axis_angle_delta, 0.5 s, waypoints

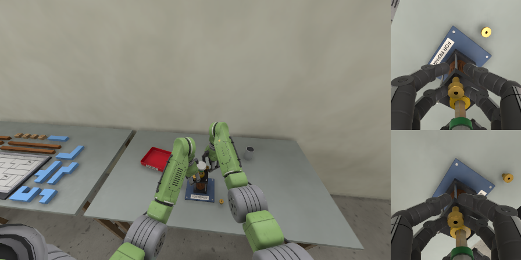R 600 -27 176, -7 10 -99, -83 -56 0, 7, tips 18 -13 145, 18 10 144, -18 17 146, -18 -19 146. L 519 65 176, 7 -10 -99, 83 56 0, 17, tips 18 17 146, 18 -16 146, -18 -18 146, -18 19 147. Base. Camera 119 8 844, 76 7 -64, 10 -100 0

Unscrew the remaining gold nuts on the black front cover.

right position: 0.8 1.2 0.0; rotation: 0.00 -0.01 1.00 44.2; gripper: 1.1; thumb: 0.0 -0.3 0.1; index: 0.0 0.3 0.1; middle: 0.0 -0.3 -0.2; ring: 0.0 0.5 -0.2
left position: -0.8 -1.1 0.0; rotation: 0.00 0.00 1.00 44.5; gripper: 1.0; thumb: 0.0 -0.1 -0.1; index: 0.0 0.3 -0.1; middle: 0.0 0.5 -0.2; ring: 0.0 -0.7 -0.2
